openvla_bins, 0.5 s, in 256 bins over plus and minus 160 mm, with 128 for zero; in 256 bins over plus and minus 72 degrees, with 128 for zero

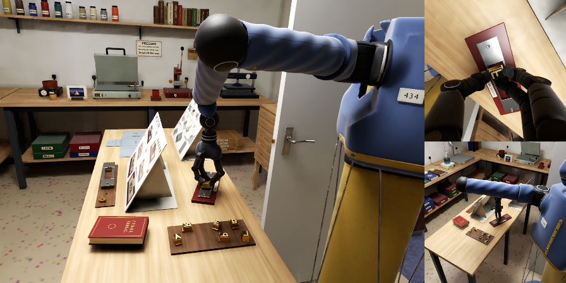R -16 161 1188, -2 93 37, -86 -21 47, 14, tips 0 -19 176, 15 24 179, -15 12 175. Base. Camera 624, 6 -94 -35

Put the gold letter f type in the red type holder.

125 135 129 128 128 127 1 128 128 128 128 128 128 128 128 128 128 128 128
